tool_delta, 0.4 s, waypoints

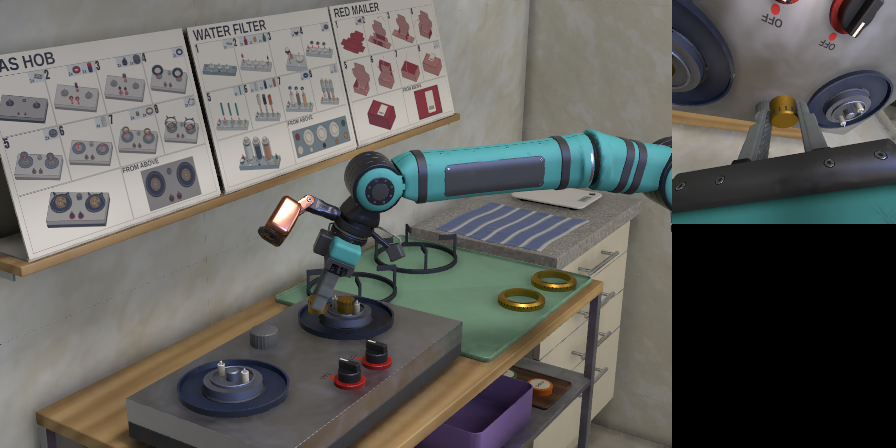R -30 643 1541, -40 91 -1, 2 0 -100, 31. Camera 831, 0 31 95, 100 0 0

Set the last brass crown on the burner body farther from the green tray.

R398604558500499500490
